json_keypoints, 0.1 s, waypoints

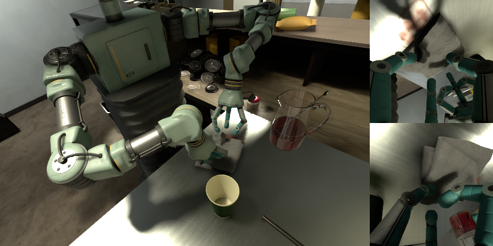R 452 19 973, -5 29 -96, -16 94 29, 10, tips 0 0 147, 17 10 109, -17 10 108. L 412 150 1000, 20 -40 -90, 97 24 11, 56, tips 0 36 147, 31 -18 147, -31 -18 147. Camera 769 -218 1519, -65 35 -68, 59 79 -15
{"right": {"points": [458.3, -15.2, 1088.0, 454.3, 5.2, 968.9, 449.4, 33.5, 977.7], "thumb": [0.0, 0.1, 146.8], "index": [16.9, 10.0, 108.8], "middle": [-16.6, 9.7, 108.3]}, "left": {"points": [388.0, 197.6, 1107.8, 448.2, 159.1, 1004.1, 374.9, 141.1, 996.1], "thumb": [0.0, 36.1, 146.6], "index": [31.0, -18.1, 146.9], "middle": [-31.1, -17.7, 146.8]}}

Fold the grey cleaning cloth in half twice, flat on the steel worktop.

{"right": {"points": [472.4, -0.2, 1069.6, 469.1, 21.4, 950.6, 464.1, 50.1, 959.9], "thumb": [0.0, 0.5, 146.5], "index": [16.8, 9.9, 108.7], "middle": [-17.0, 9.6, 108.1]}, "left": {"points": [383.0, 211.8, 1097.9, 442.5, 148.1, 1007.2, 369.4, 150.5, 988.9], "thumb": [0.0, 36.4, 146.7], "index": [30.8, -18.2, 147.2], "middle": [-31.5, -17.8, 146.9]}}
